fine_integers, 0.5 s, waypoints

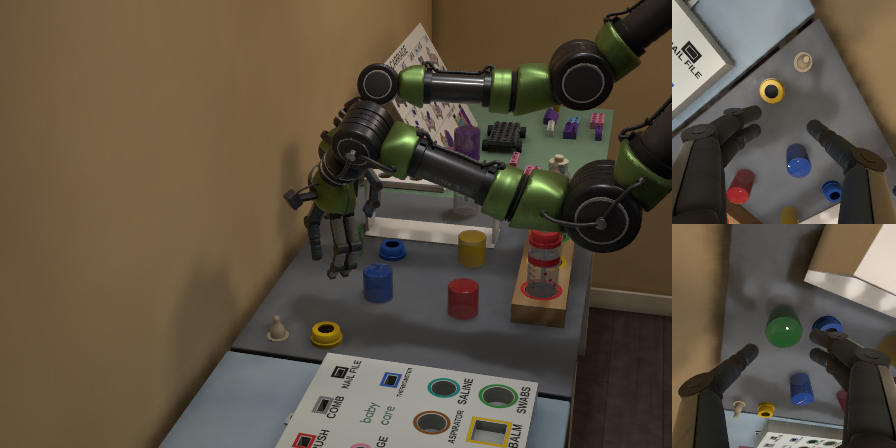R 746 -65 89, -7 12 -99, -91 -41 1, 56, tips 0 -37 145, 12 36 147, -12 36 146. L 702 191 127, 8 11 -99, 74 -67 -2, 50, tips 0 34 145, 12 -33 147, -12 -33 147. Base. Camera 285 1402 831, 28 -85 -45, -96 -29 -5
74615,-6477,8878,-25786,16604,1907,5618,0,-3731,14545,1152,3592,14653,-1151,3603,14641,70233,19120,12659,-28028,-12436,-1838,4979,0,3415,14532,1151,-3250,14658,-1152,-3297,14696,0,0,0

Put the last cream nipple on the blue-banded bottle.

74831,-6405,8141,-25659,16636,1774,5604,0,-3725,14549,1152,3653,14657,-1151,3667,14645,77946,23291,7668,-25922,-16714,-1412,4969,0,3326,14468,1152,-3257,14659,-1151,-3217,14641,1,13,5
